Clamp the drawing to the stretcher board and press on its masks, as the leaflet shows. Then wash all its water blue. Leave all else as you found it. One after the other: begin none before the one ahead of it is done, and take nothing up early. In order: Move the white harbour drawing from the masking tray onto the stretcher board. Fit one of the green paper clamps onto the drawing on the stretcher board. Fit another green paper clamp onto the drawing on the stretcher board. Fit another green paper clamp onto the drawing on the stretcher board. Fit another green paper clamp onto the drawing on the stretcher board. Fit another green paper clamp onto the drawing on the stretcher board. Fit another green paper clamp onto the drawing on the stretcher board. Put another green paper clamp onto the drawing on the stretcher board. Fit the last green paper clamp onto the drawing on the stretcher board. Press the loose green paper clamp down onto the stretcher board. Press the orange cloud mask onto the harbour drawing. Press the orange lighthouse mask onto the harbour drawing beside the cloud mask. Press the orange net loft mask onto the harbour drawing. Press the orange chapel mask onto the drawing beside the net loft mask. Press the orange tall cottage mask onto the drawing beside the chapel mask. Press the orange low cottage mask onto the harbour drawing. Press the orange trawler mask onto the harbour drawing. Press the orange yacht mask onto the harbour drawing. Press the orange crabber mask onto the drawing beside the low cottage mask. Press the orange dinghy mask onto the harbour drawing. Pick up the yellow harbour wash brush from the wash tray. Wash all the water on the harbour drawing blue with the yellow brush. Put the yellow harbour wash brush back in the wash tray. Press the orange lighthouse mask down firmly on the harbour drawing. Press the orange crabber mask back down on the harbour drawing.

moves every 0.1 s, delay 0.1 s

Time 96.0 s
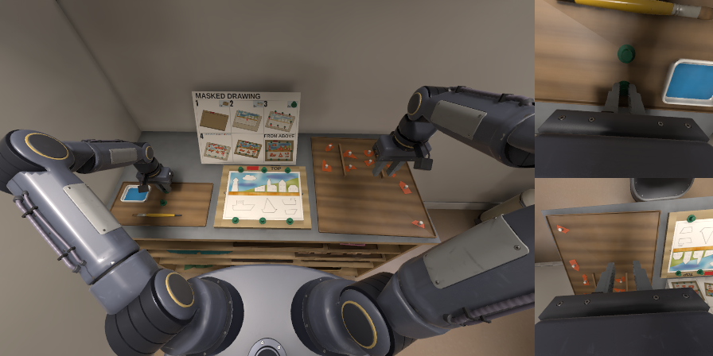C558 R582629337500600500400500500030e574536267 L398692361500600500400500502014e397577306 E500556

L502472500
L507463499
L514463498
L530473498
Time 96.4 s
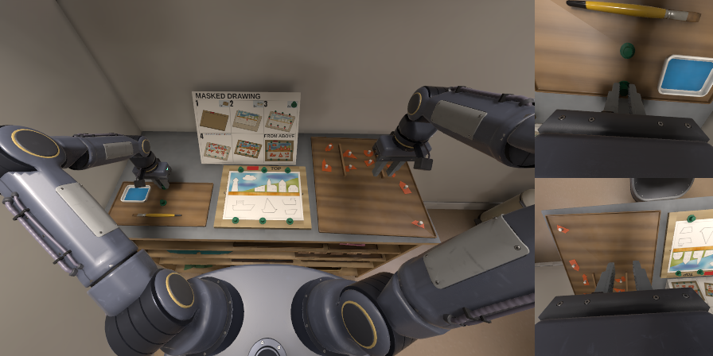C558 R582629337500600500400500500030e574536267 L399683361500600501400500502014e399571303 E500556

L545486498
L552496497
L554499496e519494511
L555500496e520496512
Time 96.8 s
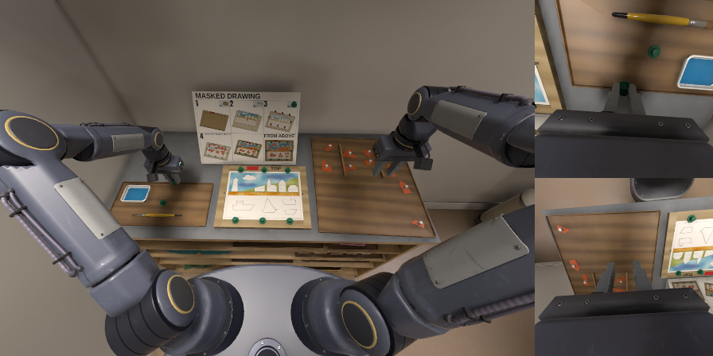C558 R582630337500600500400500500030e574535268 L419676360500600500400500502014e408563304 E500556

L554500497e522497513
L555500497e525498515
L554500497e526499515
L556500496e528500515
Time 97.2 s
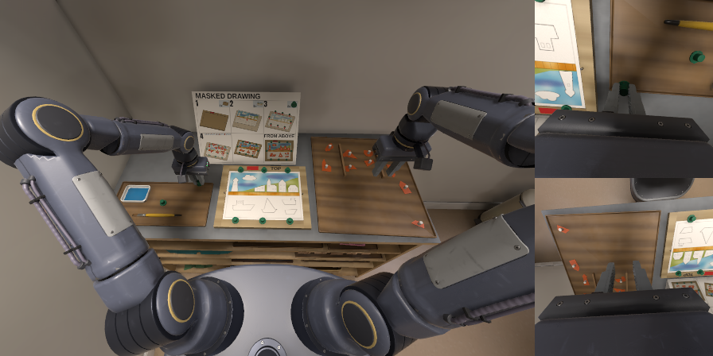C558 R582630337500600500400500500030e574536267 L439676359500600500400500502014e415562308 E500556

L555500496e529502515
L555500497e530503515
L554500497
L554500497
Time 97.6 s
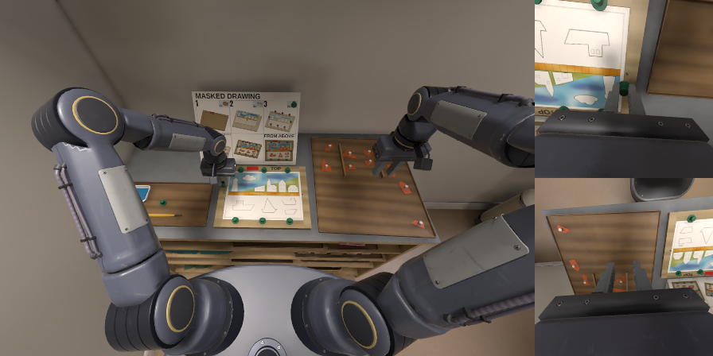C558 R582630337500600500400500500030e574536267 L465676358500600500400500502014e431563316 E500556

L554500496
L554500496
L554500497
L554500497
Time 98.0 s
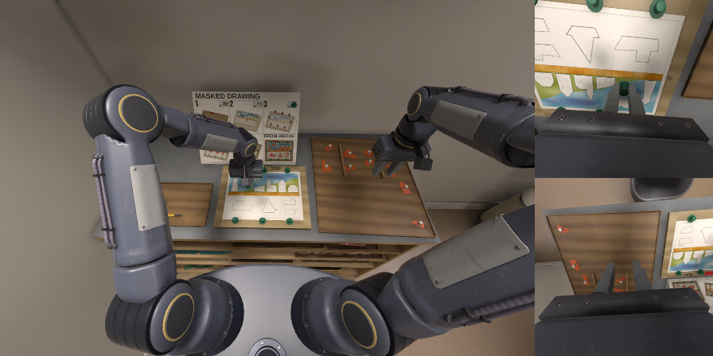C558 R582630337500600500400500500030e574536267 L488677357500600500400500502014e447565320 E500556

L553500497e534513508
L553500497
L554501497
L554500496
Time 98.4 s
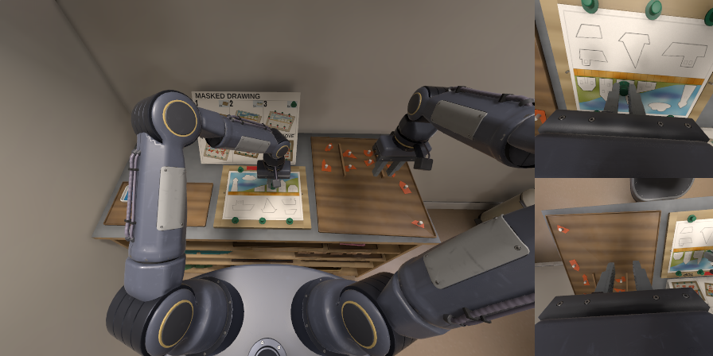C558 R582630337500600500400500500030e574536267 L508677356500600500400500502014e458568322 E500556

L552500496
L544500497
L535500498
L518499499
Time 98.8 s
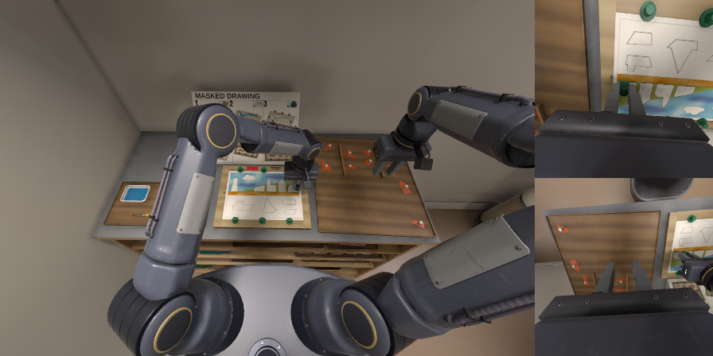C558 R582630337500600500400500500030e574535267 L532677355500600500400500502014e476576322 E500556

hold
hold
hold
L499500499
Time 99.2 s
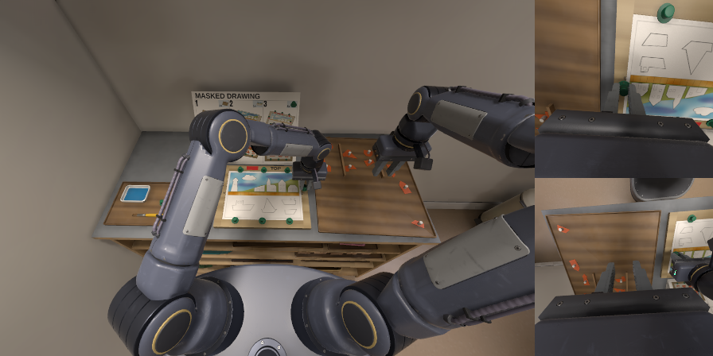C558 R582629337500600500400500500030e574535267 L535677355500600500400500502014e477576322 E500556

hold
hold
L498500499
hold
hold
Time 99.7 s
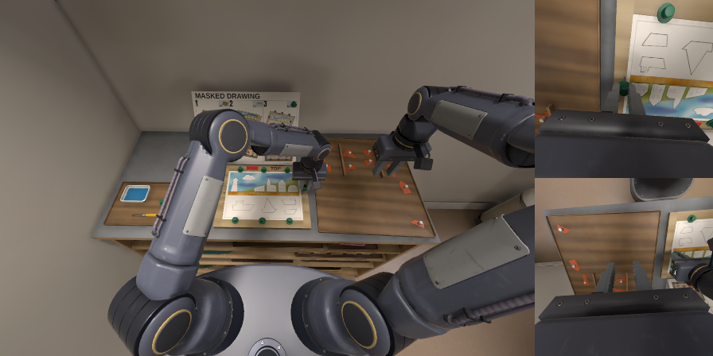C558 R582630337500600500400500500030e574535267 L535678355500600500400500502014e477576322 E500556

hold
L499509499
L499518499
L498519499
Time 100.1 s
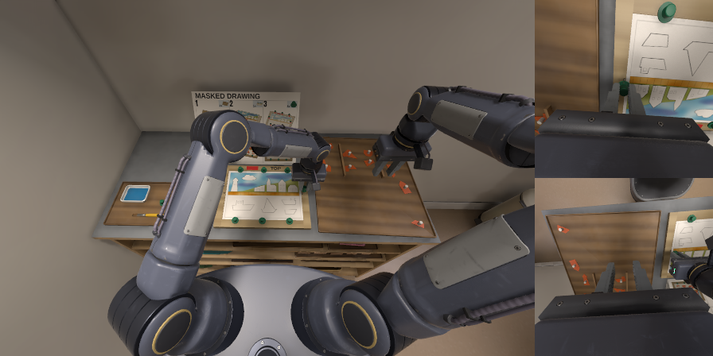C558 R582630337500600500400500500030e574536267 L535682354500600500400500502014e478579323 E500556

L499514499
L499512499500500500500
L499510500
L499509500e500510505
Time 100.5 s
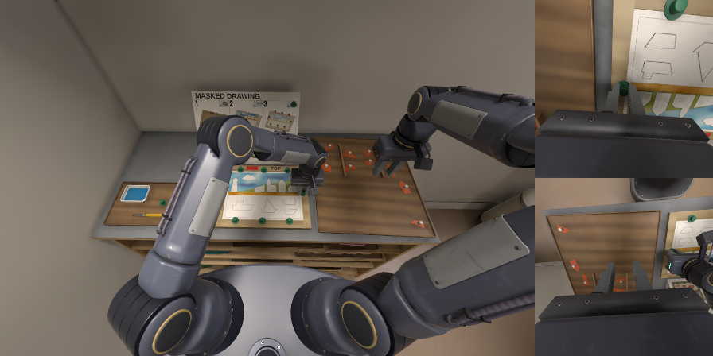C558 R582630337500600500400500500030e574535267 L535687354500600500400500502014e479581324 E500556

L499509499
L499506499
hold
hold
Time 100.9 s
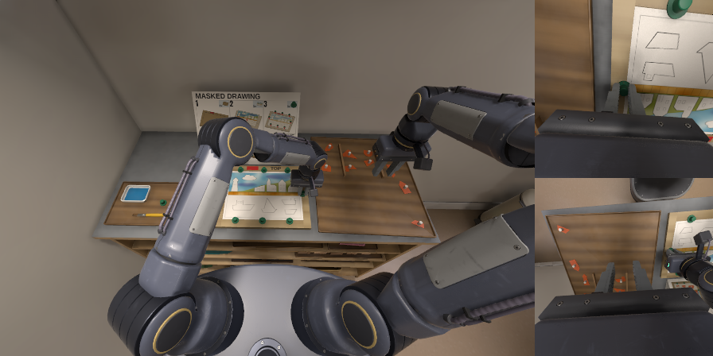C558 R582630337500600500400500500030e574536268 L535689355500600500400500502014e480583325 E500556

hold
L499507499
L499509499
L499510499
L499510499
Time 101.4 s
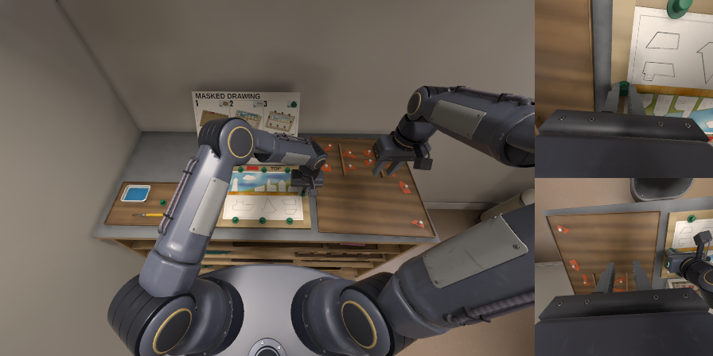C558 R582630338500600500400500500030e574536268 L535689355500600500400500502014e480584325 E500556

L499510499
hold
hold
L500500500
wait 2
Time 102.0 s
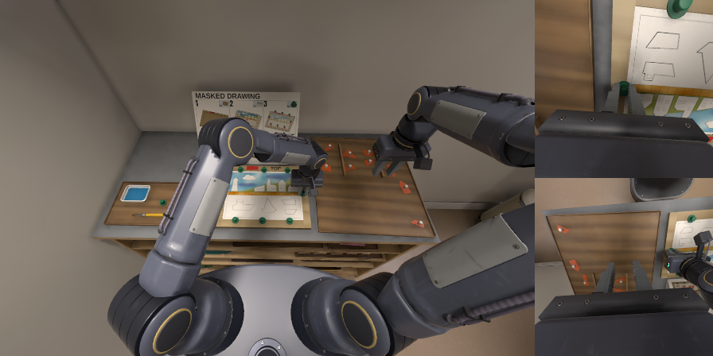C558 R582630337500600500400500500030e574536268 L535688355499600499400499502014e480583325 E500556

hold
L499499499500500500500
hold
hold
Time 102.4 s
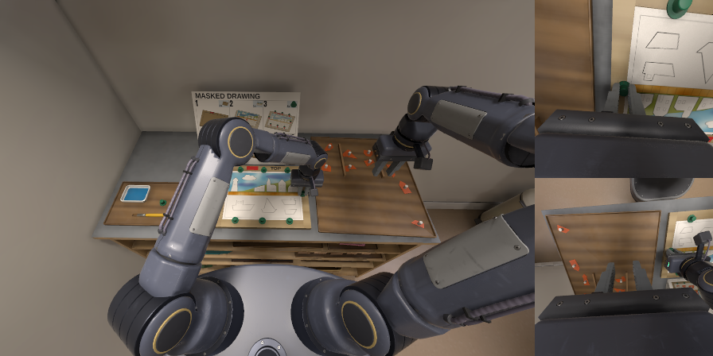C558 R582630337500600500400500500030e574536267 L535689355499600499400499502014e479584325 E500556

hold
L499499499500500500510
L499499499500500500507
hold
hold
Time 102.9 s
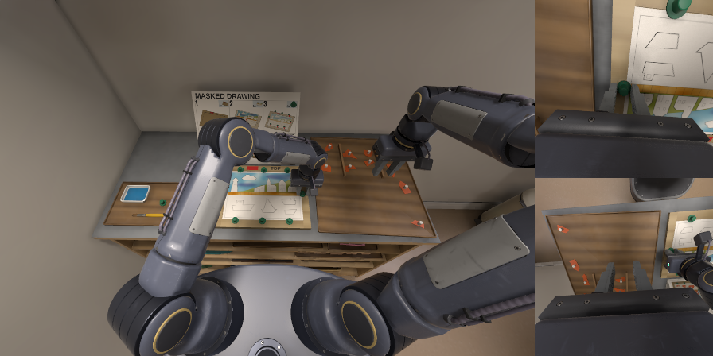C558 R582630337500600500400500500030e574536267 L535688355499600499400499502024e479583325 E500556

L499497499
L499490499501500499500
L497481499
L486473498
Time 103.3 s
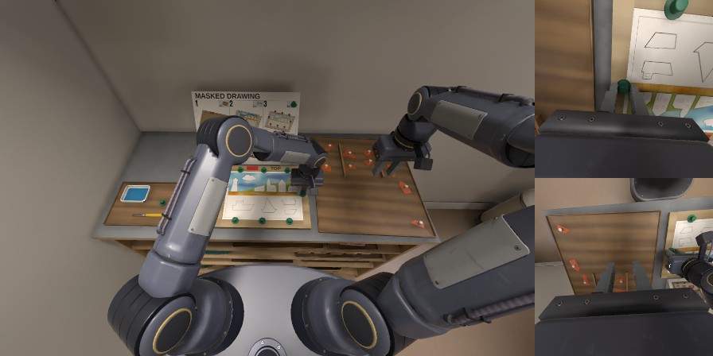C558 R582630337500600500400500500030e574536267 L535686354500600500400500502021e479582324 E500556

L472472497
L457482497
L446496497
L442502496
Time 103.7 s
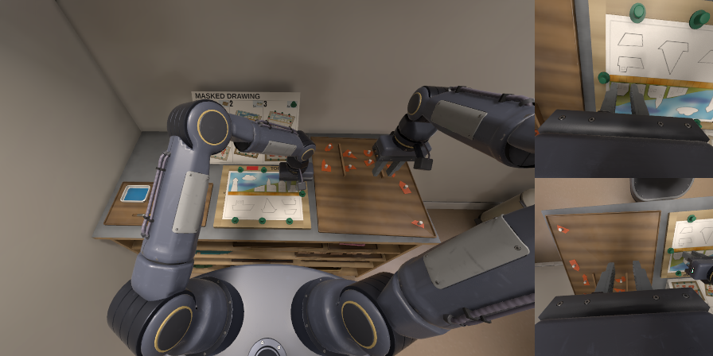C558 R582630337500600500400500500030e574536267 L518677354500600500400500502021e465570322 E500556

L443502496e460488498
L441502496e459490496
L441502496e460491494
L441502495e462491492
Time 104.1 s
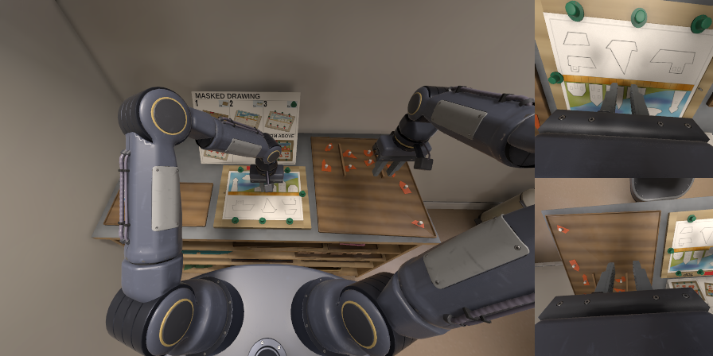C558 R582629337500600500400500500030e574535267 L496678353500600500400500502021e452565321 E500556

L443502495e464492491
L443502496e464494490
L441502496e464496488
L442502496e465497487
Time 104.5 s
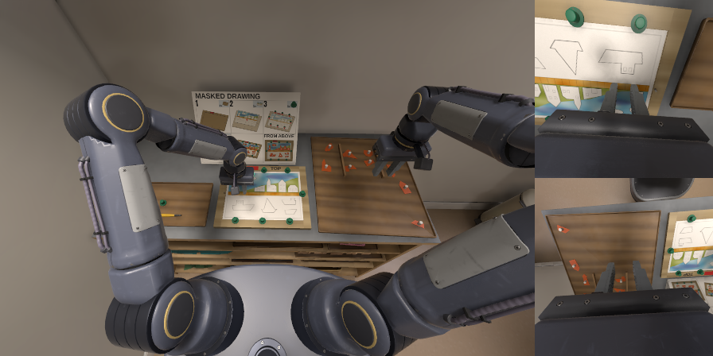C558 R582630337500600500400500500030e574536267 L472679351500600500400500502021e436562316 E500556

L443502496e467498486
L443502496e468499485
L443502496e469501484
L443502496e470502484
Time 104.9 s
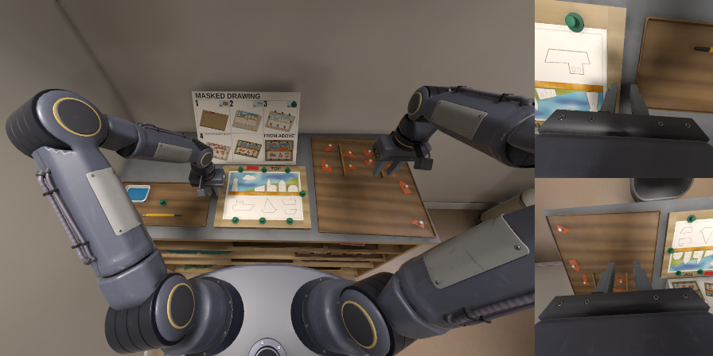C558 R582629337500600500400500500030e574535267 L447680350500600500400500502021e421560310 E500556

L443502496e471502484
L443501496e473504484
L442502496e474505484
L444502496e476507484
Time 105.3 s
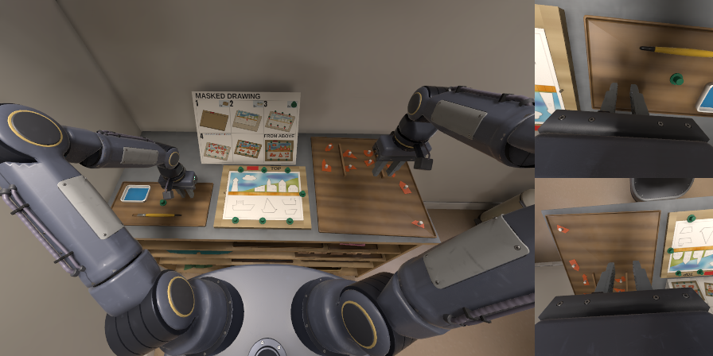C558 R582629337500600500400500500030e574536268 L420682348501600500400501502021e406562301 E500556

L444502496e477508485
L452501496e481508488
L463501497
L481500498
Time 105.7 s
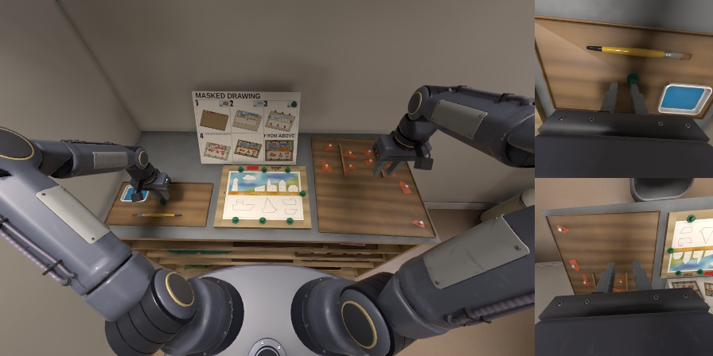C558 R582629337500600500400500500030e574536268 L399682347501600500400501502021e397565295 E500556

hold
hold
hold
hold
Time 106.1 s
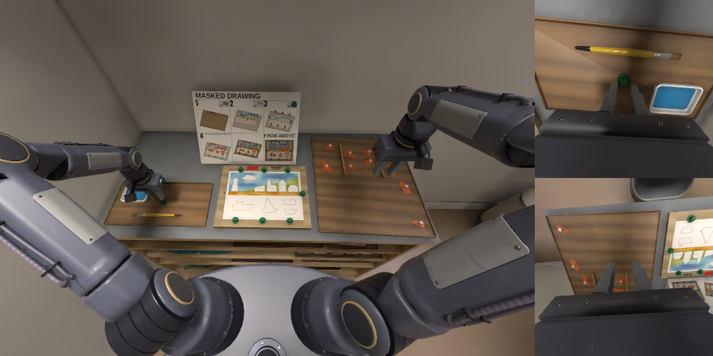C558 R582629337500600500400500500030e574536267 L398682347500600500400500502021e397565295 E500556

hold
hold
L501499500
hold
L501499499
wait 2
L500507499
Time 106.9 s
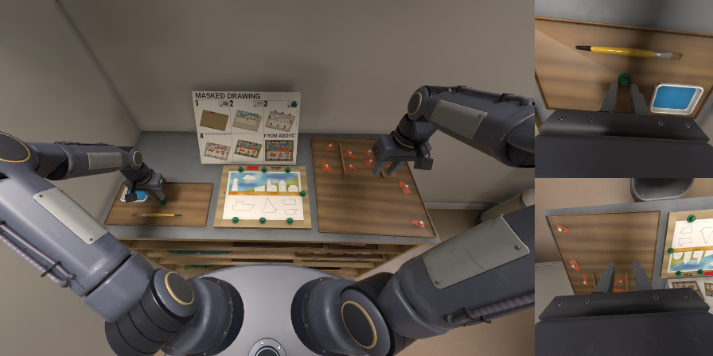C558 R582629337500600500400500500030e574536267 L398682347500600500400500502021e397565295 E500556

L501518499
L501522499
L500519499
L500512499
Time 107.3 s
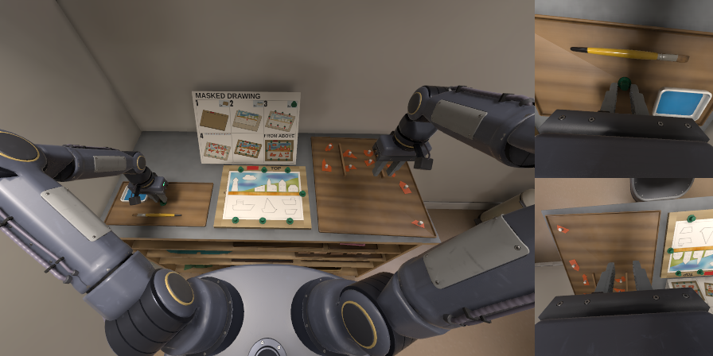C558 R582629337500600500400500500030e574536267 L398689347500600500400500502021e396569298 E500556

L500505499
hold
L501499499500500500479
L501499499
hold
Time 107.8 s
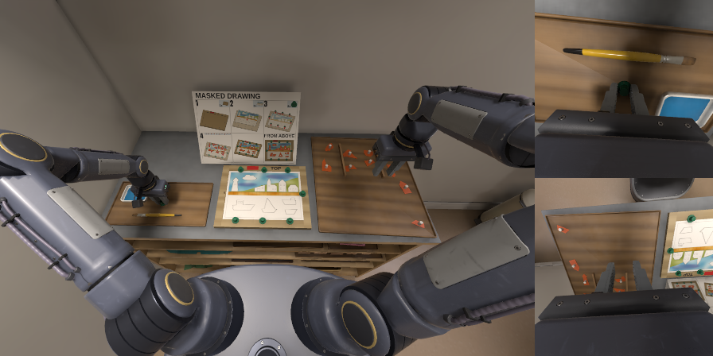C558 R582629337500600500400500500030e574536267 L398692347500600500400500502021e396571300 E500556

hold
hold
hold
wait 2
L500485499
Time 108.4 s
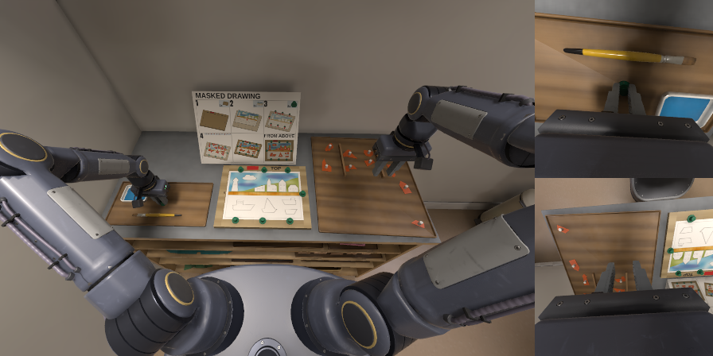C558 R582629337500600500400500500030e574536267 L398692347500600500400500502014e396571300 E500556

L501470499
L508462500
L518463502
L535474506
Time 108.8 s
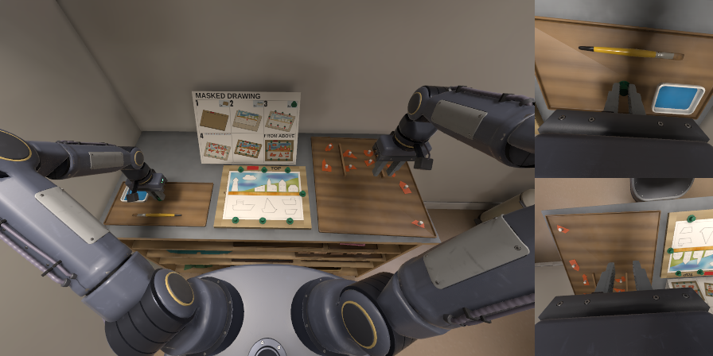C558 R582629337500600500400500500030e574536268 L402678348500600500400500502014e400562294 E500556

L549490507
L556499508e519498517
L556501508e519501519
L557501507e522501521
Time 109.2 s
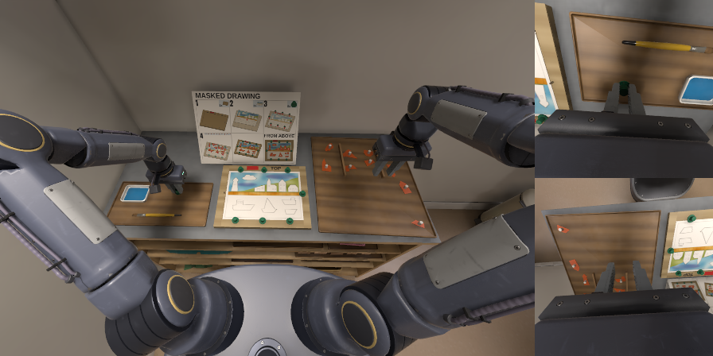C558 R582629337500600500400500500030e574535267 L421676351500600500400500502014e406559298 E500556

L556501507e525502522
L557502508e527504522
L556502508e528505522
L547501506e525505518
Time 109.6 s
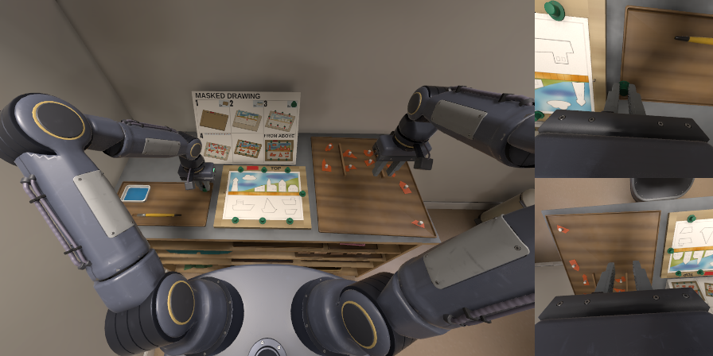C558 R582629337500600500400500500030e574535267 L445677354500600499400500502014e416560307 E500556

L538500505e521504514
L521500502e512503508
L507499500e503501503
Le499501501
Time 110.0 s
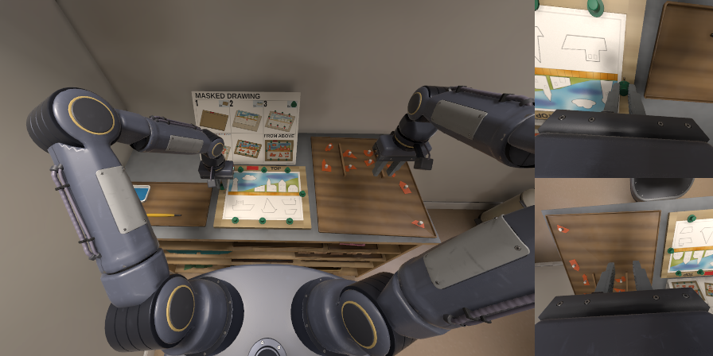C558 R582629337500600500400500500030e574536267 L458677356500600500400500502014e425562313 E500556

hold
hold
hold
L499510500
L499519500
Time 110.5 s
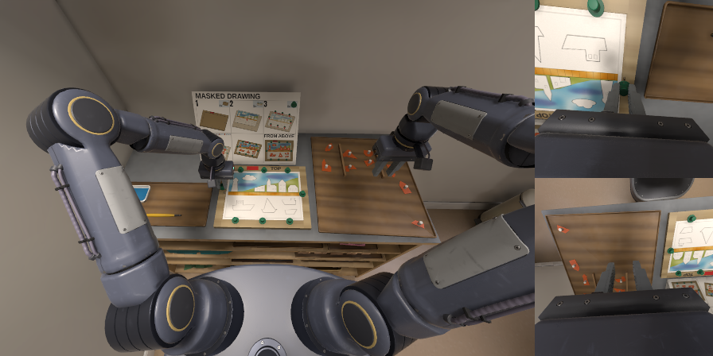C558 R582630337500600500400500500030e574536267 L458677356500600500400500502014e425562313 E500556

L499520500
L499515500
L500512499
L500511498
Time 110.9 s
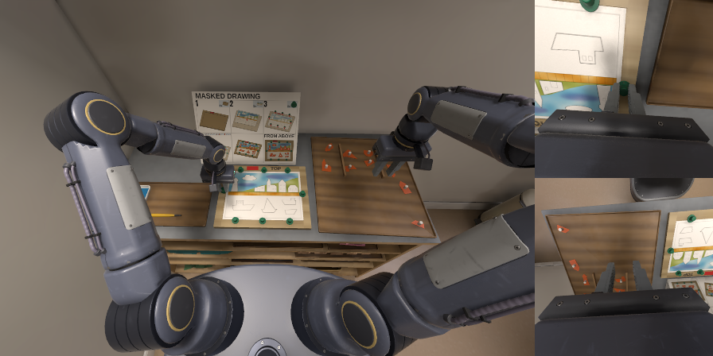C558 R582630337500600500400500500030e574536267 L458685356500600499400500502014e426566317 E500556

L500510499
L500510500
L500506500
hold
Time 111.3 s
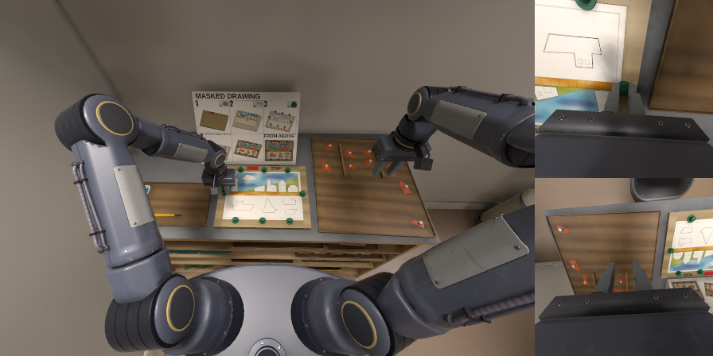C558 R582630337500600500400500500030e574536268 L458689356500600500400500502014e427569319 E500556

hold
L500500500
hold
hold
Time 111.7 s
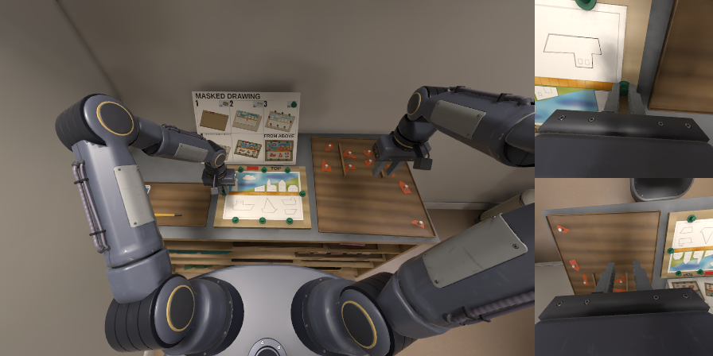C558 R582630338500600500400500500030e574536268 L458689356500600499400500502014e427568319 E500556

hold
L500499499
hold
hold
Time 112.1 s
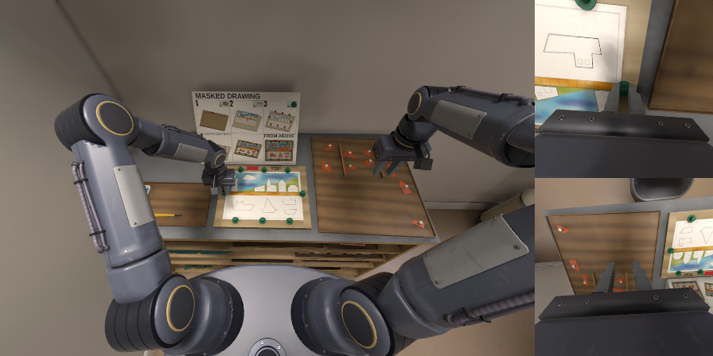C558 R582630337500600500400500500030e574536268 L458689356500600499400500502014e427568319 E500556

hold
L500499499500500500510
L500499499500500500507
hold
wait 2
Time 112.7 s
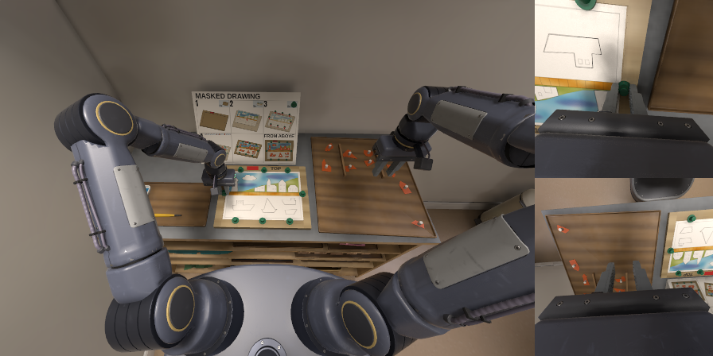C558 R582630337500600500400500500030e574536267 L458689356500600500400500502024e427568319 E500556

hold
L500497499
L499489500
L500478501
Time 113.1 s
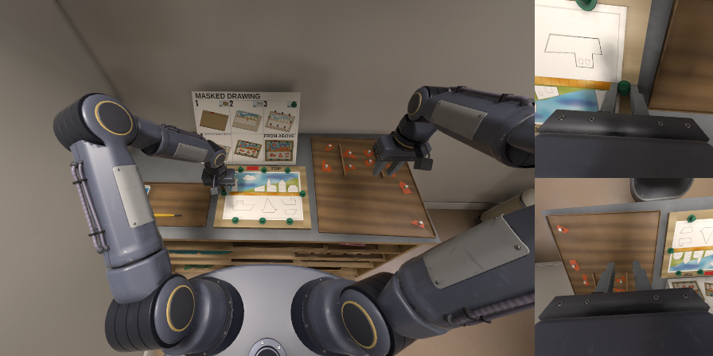C558 R582630337500600500400500500030e574536267 L458688356500600499400500502021e427568318 E500556

L500466500
L500459499
L500456499
L500455499
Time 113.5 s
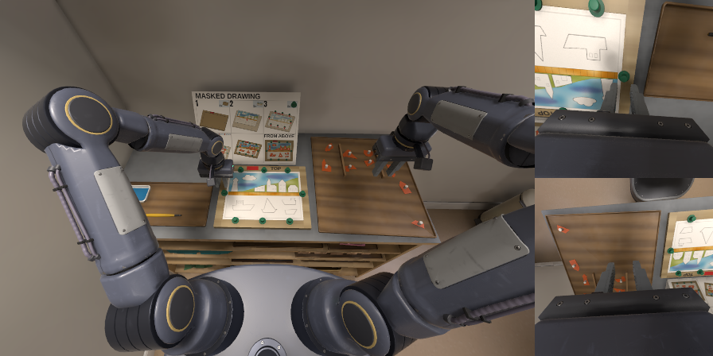C558 R582630337500600500400500500030e574536267 L458673356500600500400500502021e425561312 E500556

L500455499
L500457499
L500456500
L500457499
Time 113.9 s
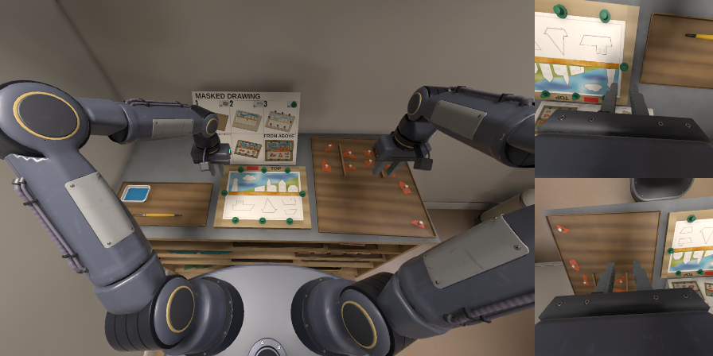C558 R582630337500600500400500500030e574536268 L458652356500600500400500502021e423550300 E500556

L500455499
L498457498
L492460495
L482466491
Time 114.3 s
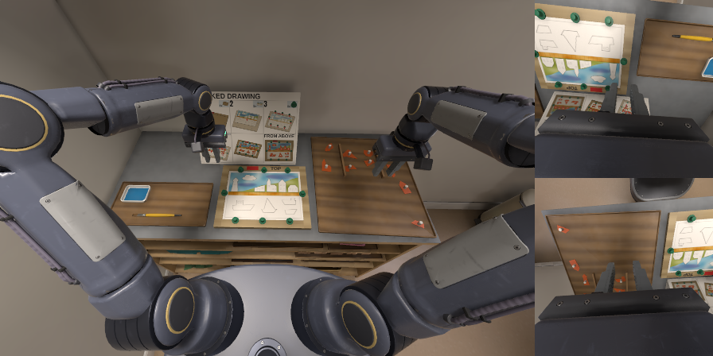C558 R582630337500600500400500500030e574536268 L457636356500600500400500502021e423546293 E500556

L467480484
L456494478500499500500
L450501475
L451501476500499500500
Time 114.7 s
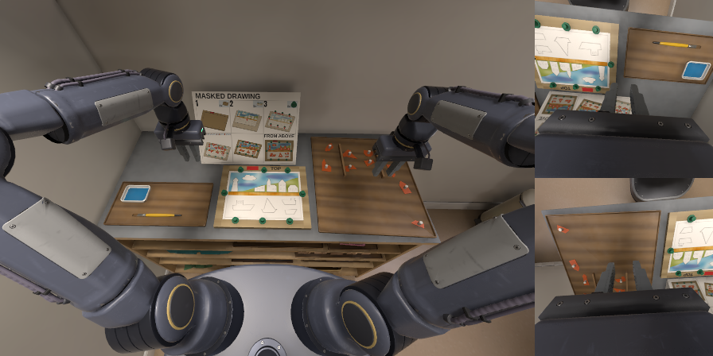C558 R582630337500600500400500500030e574536268 L442629349500600500400500501021e419542281 E500556

L451501476
L453501477500499501500
L460501480
L470500484
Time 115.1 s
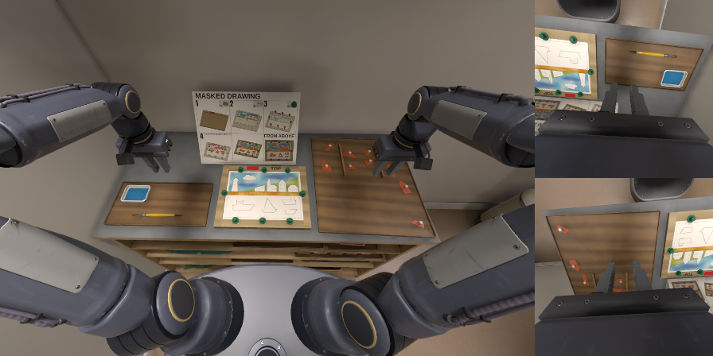C558 R582630337500600500400500500030e574536268 L422629340500600500400500500021e417539269 E500556

L484500491
L495500497
hold
hold
